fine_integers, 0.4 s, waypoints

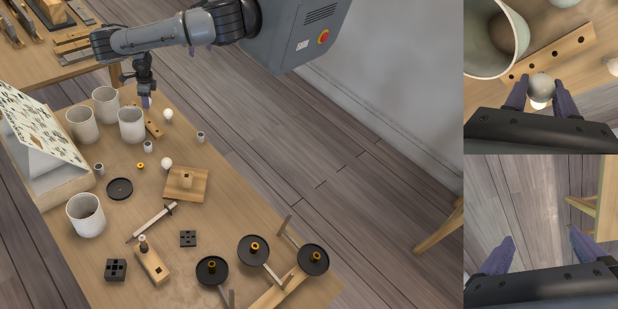R 529 -71 200, 0 0 -100, 0 100 0, 94. L 419 296 128, -1 -1 -100, 77 -64 0, 42. Base. Camera -572 801 1145, 42 -48 -77, -64 -76 12
52919,-7078,19967,1,31408,-16,9400,41945,29597,12773,28402,13368,-158,4199,0,0,0

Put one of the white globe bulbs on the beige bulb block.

52926,-7092,19993,-1,31414,-5,9400,51761,30414,11040,27350,15416,16,3200,-6,4,0
